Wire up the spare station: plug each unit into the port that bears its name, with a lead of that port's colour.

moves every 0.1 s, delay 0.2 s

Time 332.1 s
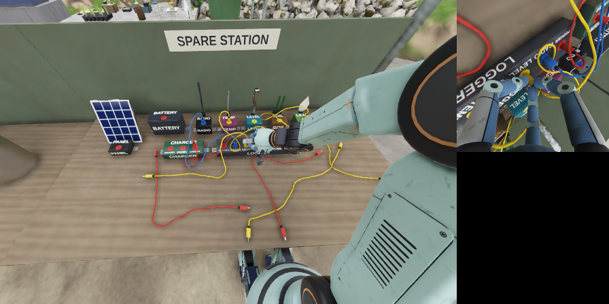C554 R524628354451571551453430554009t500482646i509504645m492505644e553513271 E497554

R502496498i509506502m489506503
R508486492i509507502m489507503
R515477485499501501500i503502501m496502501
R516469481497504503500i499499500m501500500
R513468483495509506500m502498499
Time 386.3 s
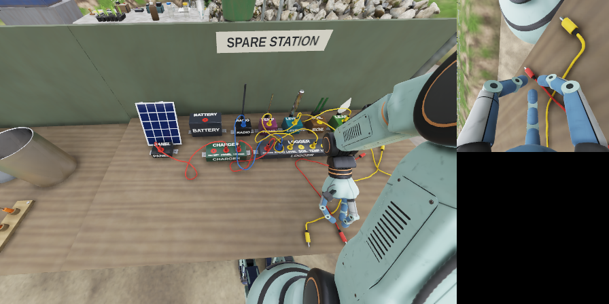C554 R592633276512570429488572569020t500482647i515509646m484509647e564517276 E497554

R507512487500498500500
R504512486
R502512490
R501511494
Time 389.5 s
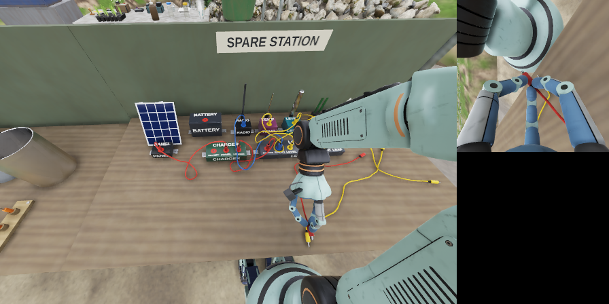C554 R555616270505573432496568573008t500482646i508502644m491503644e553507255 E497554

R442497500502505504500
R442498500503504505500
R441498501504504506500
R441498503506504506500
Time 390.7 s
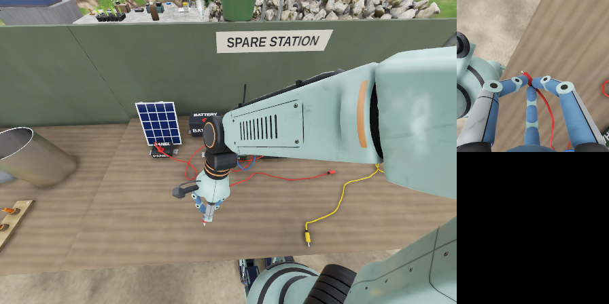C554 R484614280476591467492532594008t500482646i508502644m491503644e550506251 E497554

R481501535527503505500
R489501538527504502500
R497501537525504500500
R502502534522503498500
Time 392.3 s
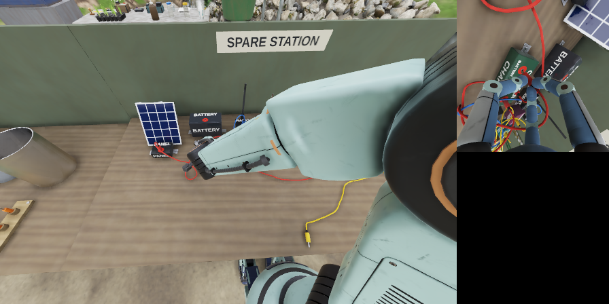C554 R484620341490573567489432572008t500482646i508502644m491503644e538511261 E497554

R501501503
hold
hold
R500500500
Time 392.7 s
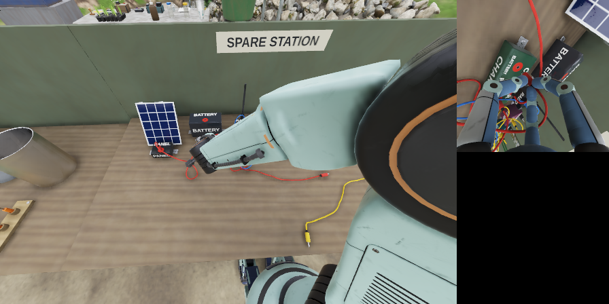C554 R484621344490572568488431571008t500482646i508502644m491503644e537512264 E497554

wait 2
R501505501495500502500
R501508501491500503500
R501507502493500502500
R501505503
R502505504
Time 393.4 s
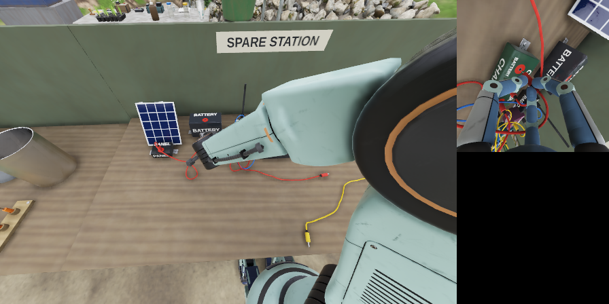C554 R485623344489576563490436576008t500482646i508502644m491503644e537512265 E497554

R502506503
R501507501
R500507498
hold
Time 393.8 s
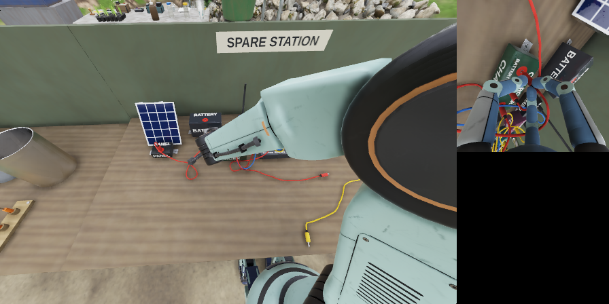C554 R485625346488578562490437577008t500482646i508502644m491503644e536513266 E497554

hold
hold
hold
R500508499
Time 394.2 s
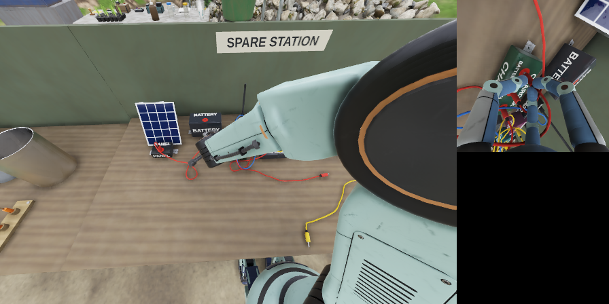C554 R485626345488578562490437577009t500482646i508503644m491504644e536513267 E497554

R500514498500500501500
R500517498
R500517498
R499516498
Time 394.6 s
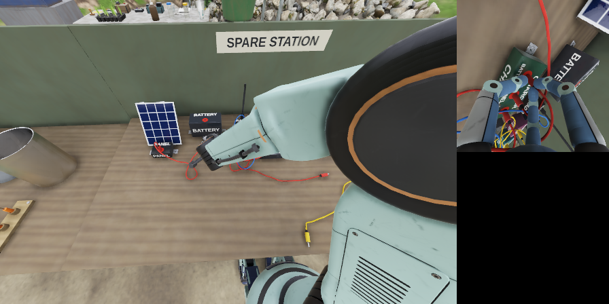C554 R485629345488577562491437577011t500482646i508506644m491508644e535514268 E497554

hold
hold
hold
R499506504
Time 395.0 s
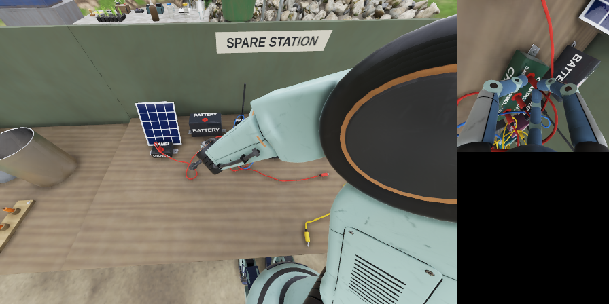C554 R485630344487576563491436576017t500482647i508512645m491513645e534515269 E497554

R499501506
R499498506
R499496504
Ri489497495m510498496
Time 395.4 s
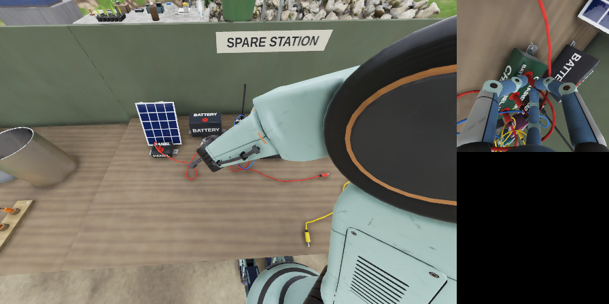C554 R485629345488577562491436577011t500481647i508506644m491507644e535514268 E497554

R500499502i490500496
Rm511501496
hold
hold
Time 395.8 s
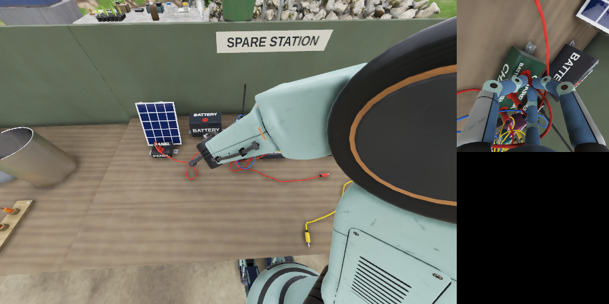C554 R485628346488578562490437577009t500482647i508503644m491504644e535514268 E497554

R500499500i508506503m493505502
R500496497i510508503m492506503
R502486489i510508503m491506503
R504475481500499499500i505503501m493505502
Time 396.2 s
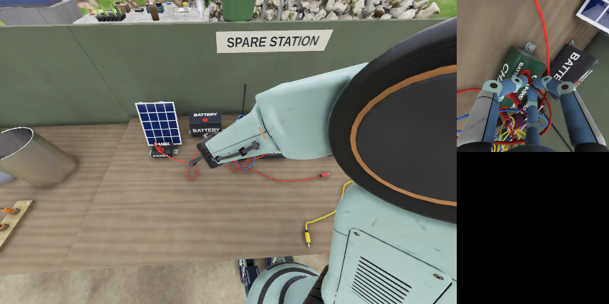C554 R485627345488578562491437577013t500482647i511505645m489506645e535514268 E497554

R506466477501495495500i500499500
R506464479503491490500m500501500
R506471485504485484500m503498499
R508478491505481478500i499500500
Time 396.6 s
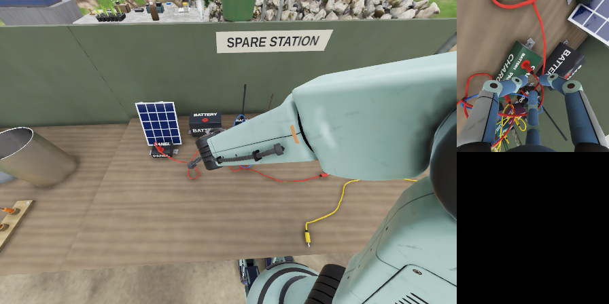C554 R487616338488577563484436575025t500481647i517510647m481512648e542509259 E497554

R510483495505480476500
R512485496504479475500
R516487496502480474500m501499500
R520489496501481473500
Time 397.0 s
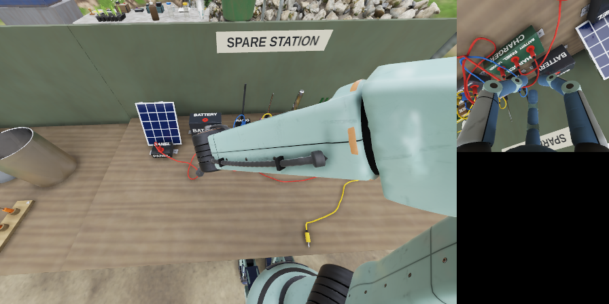C554 R491606334494575566445443560021t500481647i516509647m484510647e549506251 E497554

R524491496499483473500
R528493495498483472500
R532494495496485473500
R537496495495486473500
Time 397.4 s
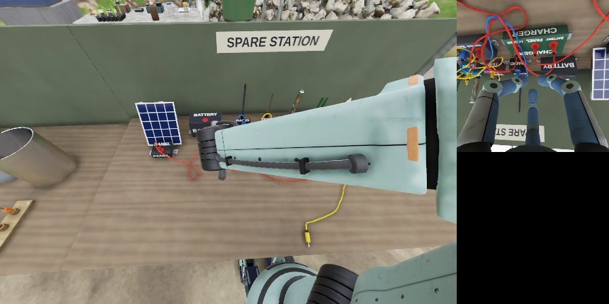C554 R501601332505575566413471539021t500481647i516509647m484509647e553505247 E497554

R541498494493488474500
R544500494491490474500
R547502494489492475500
R550504493488494477500
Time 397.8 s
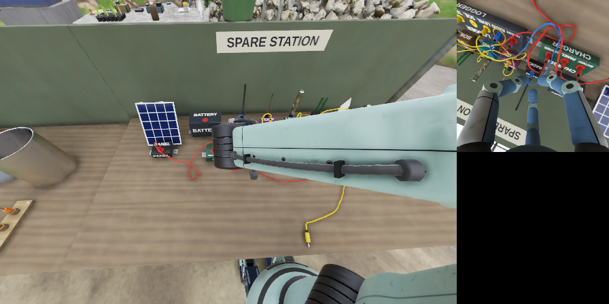C554 R518600330521575563403511520021t500481647i516509647m484509647e558504243 E497554

R551507493487496479500
R552509494486499480500
R553512494484501481500
R553513494483503482500
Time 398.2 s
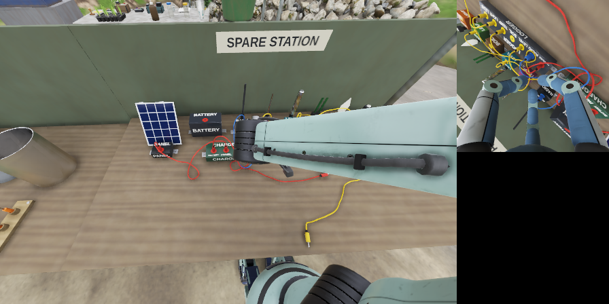C554 R540602327541575552411545506021t500481647i516509647m484509647e559504240 E497554

R553516494483505484500
R552520495482506486500
R551524495482507488500
R549528495484507491500
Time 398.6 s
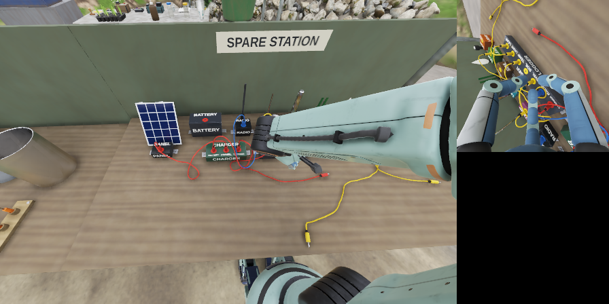C554 R564608323561573531424565496021t500481647i516509647m484509647e555505244 E497554

R545533496491505495500
R539538496
R526537497500500499500
R514532498
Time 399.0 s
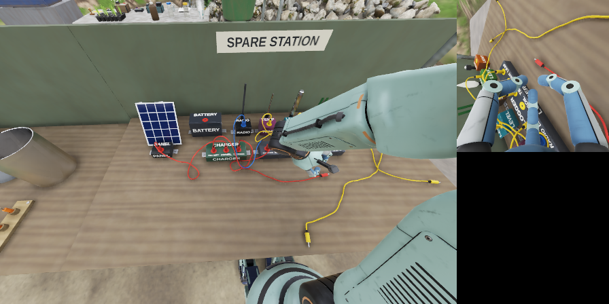C554 R585621321570570512431571488021t500481647i516509647m484509647e551508259 E497554

R505521500
R501510500
R500503500
R500501500
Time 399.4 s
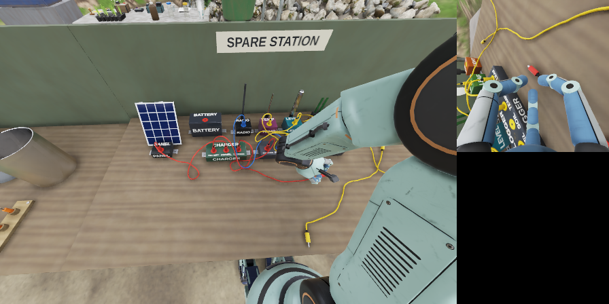C554 R590632320571570512431572488021t500481647i516509647m484509647e551513269 E497554

R500501500
hold
hold
hold
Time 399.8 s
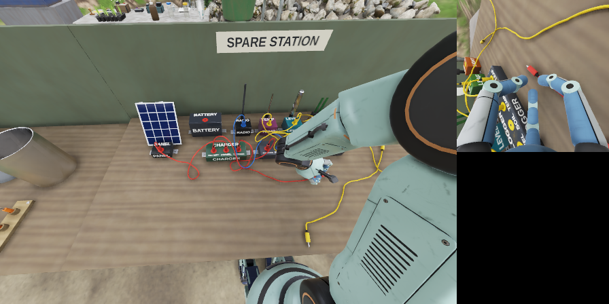C554 R590633320571570512431572488021t500481647i516509647m484509647e551513270 E497554

R505506499500496500500
R510511499500493500500
R514513500
R514513502
R510512502
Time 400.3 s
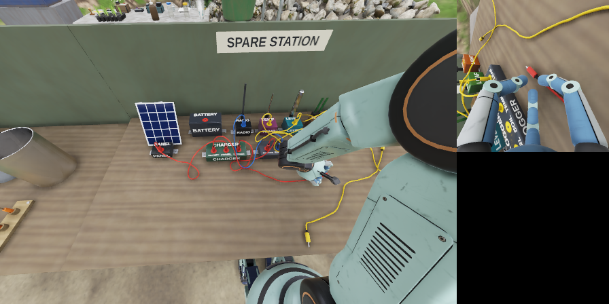C554 R592635320570570516432572485021t500481647i516509647m484509647e552514271 E497554

R505511501
R502508501
R501506501i500501500
Rm499503501
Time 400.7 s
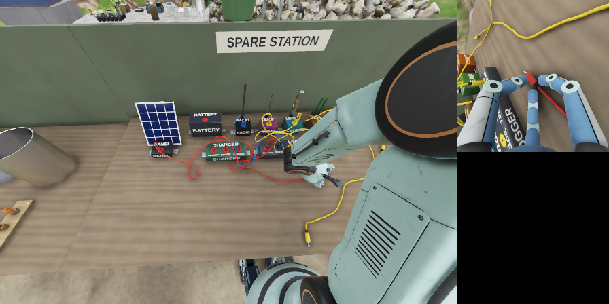C554 R596640320570570516432572484020t500481647i516508646m485508647e553516276 E497554

Ri501505501m499505501
Ri501506502
Ri501507502m498507502
Ri489497499m511497499
Ri481494491m519493491
Ri483495492m517494491
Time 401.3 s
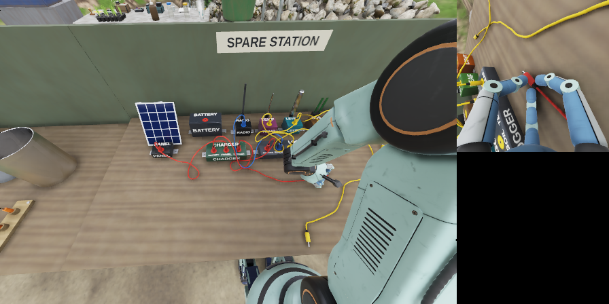C554 R596641321570570516432572484017t500482647i515505645m485505645e553517277 E497554

Ri489499494m511498494
Ri490501496m510501496
hold
Ri490500496
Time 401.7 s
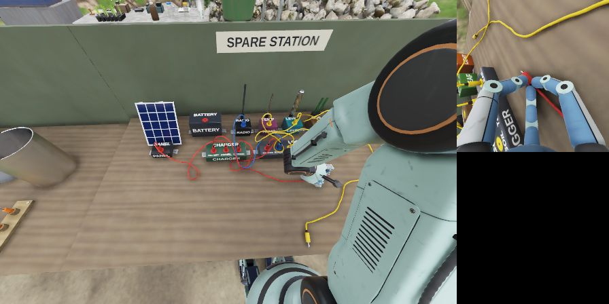C554 R597642320570570516432572484008t500482647i509501644m492501644e553517278 E497554

hold
hold
hold
R493486506
R485472512501500500500
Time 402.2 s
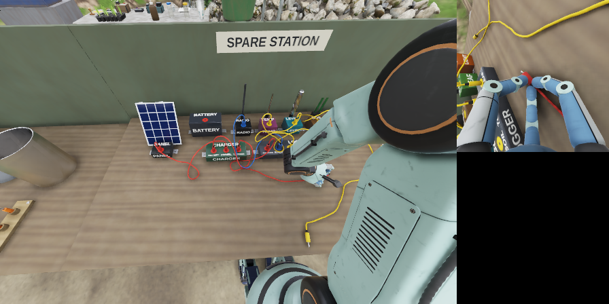C554 R597642320570570516432572484008t500482646i509502644m492502644e553517278 E497554

R475463512507500502500
R467460509514500505500
R461462505518500509500
R457466502520500511500
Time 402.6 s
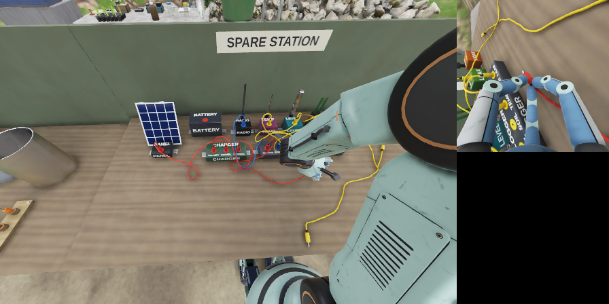C554 R590632324569570519431572487008t500482646i509502644m492502644e551513269 E497554

R454469500520501514500
R453472500520501516500
R453475500518501517500
R452477501517501519500
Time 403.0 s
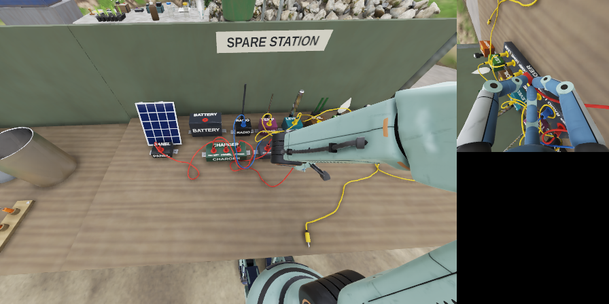C554 R572616326558571539421561507008t500482646i509502644m492503644e553505248 E497554

R450479502516502521500
R449481502514503522500
R450483504512505523500
R450484506510506523500
